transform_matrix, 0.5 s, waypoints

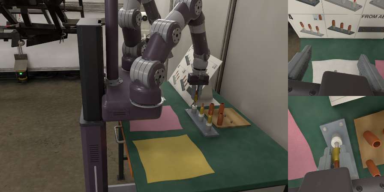R 366 60 923, 0 0 -100, 100 -8 0, 17. L 295 367 1076, 47 3 -88, -12 -99 -9, 94. Base. Camera -97 -981 1414, 17 90 -41, 99 -16 4
right matrix: 0.076 0.997 -0.003 0.366 0.997 -0.076 -0.002 0.060 -0.002 -0.003 -1.000 0.923; gripper: 0.017
left matrix: 0.875 -0.117 0.470 0.295 -0.147 -0.989 0.028 0.367 0.462 -0.094 -0.882 1.076; gripper: 0.094
base: 0.000 0.000 0.000

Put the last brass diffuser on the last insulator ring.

right matrix: 0.076 0.997 -0.003 0.368 0.997 -0.076 -0.002 0.063 -0.002 -0.003 -1.000 0.918; gripper: 0.012
left matrix: 0.874 -0.117 0.471 0.295 -0.147 -0.989 0.028 0.367 0.462 -0.094 -0.882 1.076
